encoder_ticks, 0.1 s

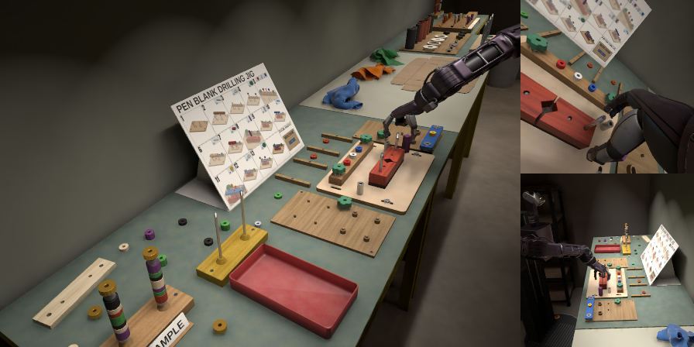R joints 112 40 -123 115 58 -53 80, 521 -103 77, 0 0 -100, 99 16 0, 60, tips 12 3 105, 20 76 105, 5 75 105, -8 34 54, -18 33 50. Torso joints 629. Base. Camera -35 866 588, 67 -54 -51, -65 -76 -5
3320,2503,645,3351,2704,1447,2955,60,12,3,105,20,76,105,5,75,105,-8,34,54,-18,33,50,629,0,0,2048

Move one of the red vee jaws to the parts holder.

3282,2492,647,3341,2674,1498,2917,60,12,2,104,19,76,105,5,76,105,-8,34,54,-18,33,50,629,0,0,2048
